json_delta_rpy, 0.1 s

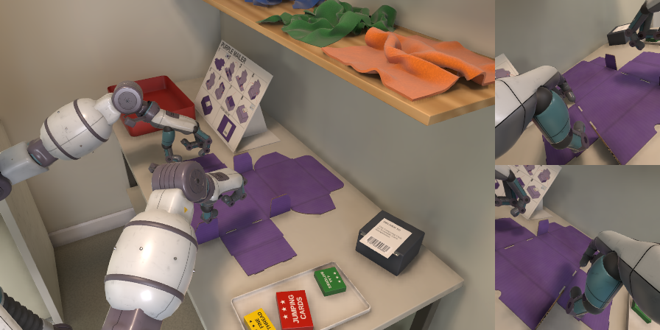R 555 6 107, 14 18 -97, 94 27 18, 31, tips 23 23 135, 24 93 137, 9 55 93. L 555 259 106, 13 -17 -98, -95 27 -18, 30, tips 24 -23 134, 24 -93 137, 8 -55 93. Base. Camera 264 -706 779, 36 73 -58, 89 -45 -1

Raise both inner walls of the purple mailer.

{"right": {"position": {"x": 4.1, "y": -4.7, "z": -0.8}, "rotation": {"roll": -0.2, "pitch": 0.0, "yaw": 0.1}}, "left": {"position": {"x": 4.1, "y": 3.9, "z": -0.5}}}
